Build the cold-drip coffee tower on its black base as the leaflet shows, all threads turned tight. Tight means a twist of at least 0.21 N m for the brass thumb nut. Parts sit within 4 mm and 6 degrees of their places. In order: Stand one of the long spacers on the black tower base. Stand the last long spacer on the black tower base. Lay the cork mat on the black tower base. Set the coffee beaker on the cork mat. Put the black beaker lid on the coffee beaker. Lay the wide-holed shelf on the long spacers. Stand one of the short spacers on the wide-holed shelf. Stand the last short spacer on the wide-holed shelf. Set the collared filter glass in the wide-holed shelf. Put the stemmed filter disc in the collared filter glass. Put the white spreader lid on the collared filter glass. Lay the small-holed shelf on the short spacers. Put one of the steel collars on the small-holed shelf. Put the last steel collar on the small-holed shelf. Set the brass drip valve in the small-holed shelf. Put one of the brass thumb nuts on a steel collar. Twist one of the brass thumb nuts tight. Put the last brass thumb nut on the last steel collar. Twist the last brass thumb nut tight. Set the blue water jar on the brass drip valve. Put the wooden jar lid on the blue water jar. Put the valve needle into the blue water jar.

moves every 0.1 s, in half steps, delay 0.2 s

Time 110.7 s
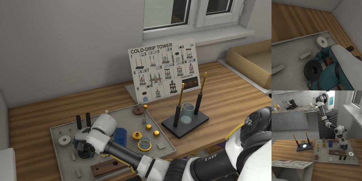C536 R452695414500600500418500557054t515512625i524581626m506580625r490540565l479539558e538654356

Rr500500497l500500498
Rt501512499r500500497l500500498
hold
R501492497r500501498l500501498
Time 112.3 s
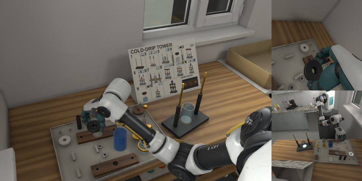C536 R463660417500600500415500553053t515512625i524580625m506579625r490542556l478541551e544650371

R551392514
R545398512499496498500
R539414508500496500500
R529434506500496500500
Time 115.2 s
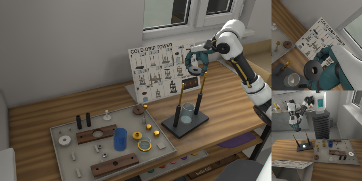C536 R565623467500600500437500578053t516511625i524580625m506579625r490543556l478541551e626631414

hold
hold
hold
hold
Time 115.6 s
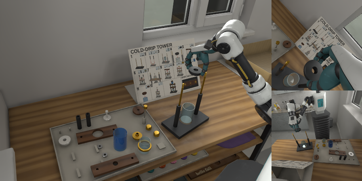C536 R566623467500600500437500578053t516511625i524580625m506579625r490543556l478541551e627631415

hold
R501516497t500513499
R501540497
R504566498
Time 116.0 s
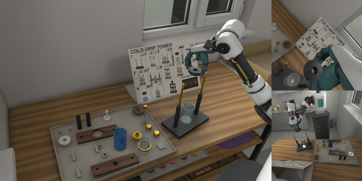C536 R565623467500600500437500578053t516511625i524580625m506579625r490543556l478541551e627631415

R504582498
R505596497
R504600498
R504600498502502499500
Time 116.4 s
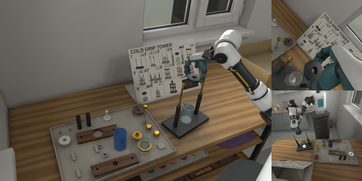C536 R566635467500600500437501578053t515512625i524580625m506579625r490543556l478541551e632635410

R502598499
R501588497
R501576497
R501556497
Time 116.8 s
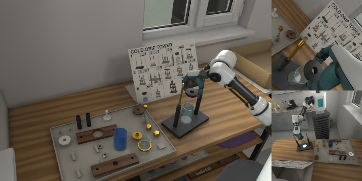C536 R567655468501600500438500578053t515512625i524580625m506579625r490543556l478541551e635642401

R498538496
R498520496
hold
hold
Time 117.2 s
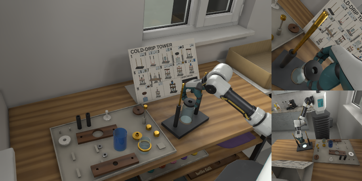C536 R567668468501600500438500578053t515512625i524580625m506579625r490543556l478541551e635647395

hold
R500498500
R500502500501500502500
R500506500
R500510500
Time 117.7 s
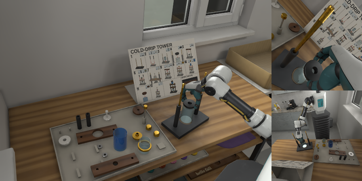C536 R567669467501600500438500578053t515512625i524580625m506579625r490543556l478541551e635647394

R499510498
R499510498
R498506496
R499502498
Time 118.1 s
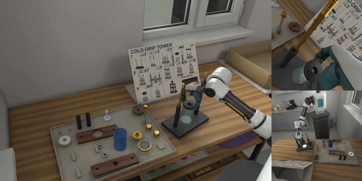C536 R567671468500600500438500578053t515512625i524580625m506579625r490543556l478541551e635648393

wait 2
Rt500507499i499497500m500497499
Rt500501500i500499500m500499500
R499496498t500498500i500502500m500502500
R499492498t500496500i500504500m500504500
R499482498t500492500i500510500m500511500r500499502l500499502
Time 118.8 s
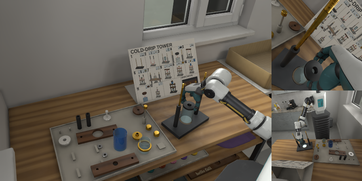C536 R567672468500600500438500578055t515510624i524580625m506580626r490543556l478541551e635648393

R497466499r500499504
R497444499t500496500m500506500l501498505
R498424496m500501500r500499506l501499503
R499408498
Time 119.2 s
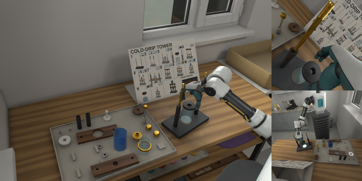C536 R567668468500600501438499578072t515503624i524590625m506590626r490541559l478540553e635647394

R499396498t500501500r500499505l500500502
R499392498r500500502
R499392498498500501500r500500502l500500502
R499396498l500500502
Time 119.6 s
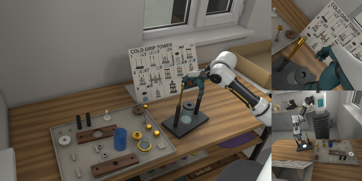C536 R567651468500600501438499578072t515503624i524590625m506590626r490540565l479539557e637641401

R499402498
R496418497
R499436498499500498500
R499462498
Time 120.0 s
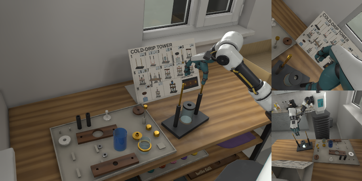C536 R567632468499600500438500578072t515503624i524591625m506590626r490540566l478539559e636632410

hold
hold
hold
R496496497
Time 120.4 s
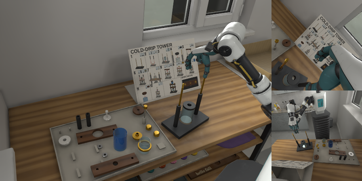C536 R568626468500600499438500578072t515503624i524591625m506590626r490540566l478539559e632629414

B500500501
B503504510
B507512527
B511519544
B514524556
